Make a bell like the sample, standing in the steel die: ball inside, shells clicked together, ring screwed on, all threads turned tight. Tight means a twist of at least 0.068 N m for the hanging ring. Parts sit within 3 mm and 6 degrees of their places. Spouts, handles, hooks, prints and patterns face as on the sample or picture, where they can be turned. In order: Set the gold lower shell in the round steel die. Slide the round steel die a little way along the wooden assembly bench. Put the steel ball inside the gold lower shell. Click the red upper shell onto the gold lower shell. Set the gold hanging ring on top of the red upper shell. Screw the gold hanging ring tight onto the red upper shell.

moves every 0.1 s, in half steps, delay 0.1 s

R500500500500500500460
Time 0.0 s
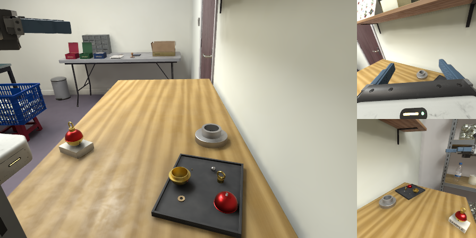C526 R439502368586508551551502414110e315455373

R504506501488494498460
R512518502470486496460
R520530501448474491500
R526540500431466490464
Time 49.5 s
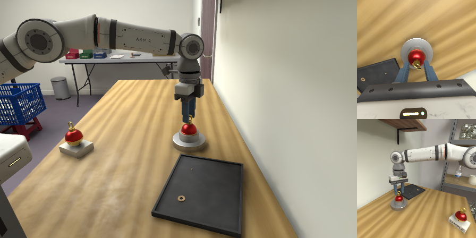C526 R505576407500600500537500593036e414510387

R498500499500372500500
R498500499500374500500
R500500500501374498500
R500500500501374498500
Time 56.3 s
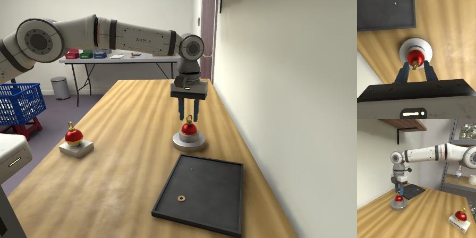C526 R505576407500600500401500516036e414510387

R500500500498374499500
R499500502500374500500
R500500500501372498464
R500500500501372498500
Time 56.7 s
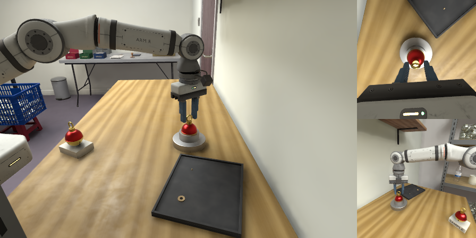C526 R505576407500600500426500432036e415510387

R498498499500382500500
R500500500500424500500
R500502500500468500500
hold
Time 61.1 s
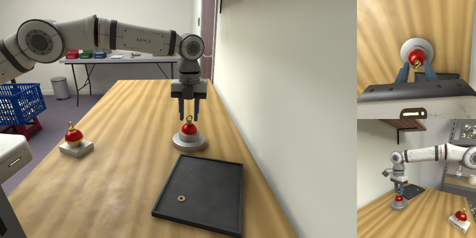C526 R505576407500600500600500495036e415510387

R499500502500374500500
R500500500500374500500
R500500500500374500500
R498500499500372500500
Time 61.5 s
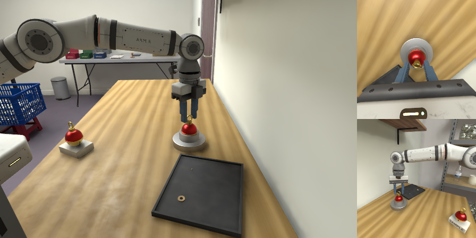C526 R505576407500600500566500575036e414510387

R498500499500372500500
R500500500500374500500
R500500500501374498500
R499500502501372498500
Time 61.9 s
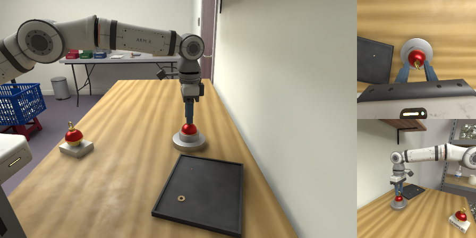C526 R505576407500600500483500599036e415510387

R498498499500372500500
R500500500498374499500
R500500500500374500500
R499500502500374500500
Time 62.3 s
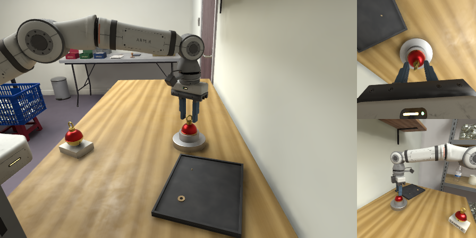C526 R505577407500600500412500548036e414510387

R500500500501372498500
R500500500501372498500
R498498499501374498500
R500500500500374500500
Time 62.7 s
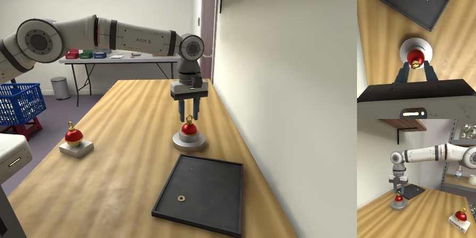C526 R505576407500600500408500461036e414510387

R500500500500372500464
R500500500500372500500
R500498500501382498500
R500500500501424498500
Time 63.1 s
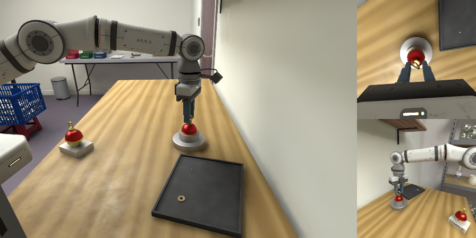C526 R505577407499600500473500404023e415511387

R500500500
R498500499500494500500
hold
hold
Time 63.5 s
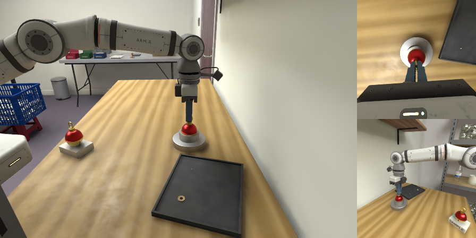C526 R505577407500600500497500400004e415510387

hold
R500506500500550500500
R500512500500600500500
R500514500500626500500
R500514500499628502500
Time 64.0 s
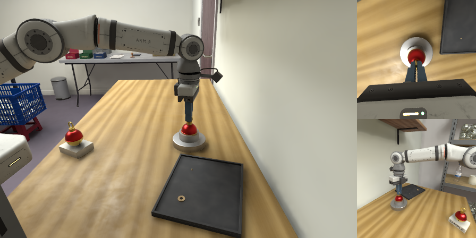C526 R505577407500600500464500407004e414510387

R500514500499628502500
R498514499499628502500
R498514499500628503500
R498514499500628503500
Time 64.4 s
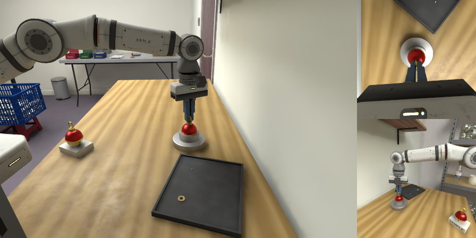C526 R505577407501600500405501469004e414510387

R497514497500628503500
R496514499500630503500
R496514499500630503500
R496514499499628504500
